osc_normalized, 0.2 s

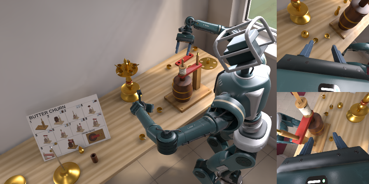R 475 -266 1057, -6 70 -71, 100 8 0, 65. L 496 194 978, 19 -68 -71, -96 -27 0, 62. Base. Camera -118 1071 2141, 43 -58 -70, -86 -50 -11

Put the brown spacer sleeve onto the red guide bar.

[0.005, -0.256, -0.141, 0.011, 0.001, 0.093, -0.18, 0.077, 0.309, -0.073, -0.009, -0.009, 0.360, -0.12, 0.000, 0.000, 0.000]
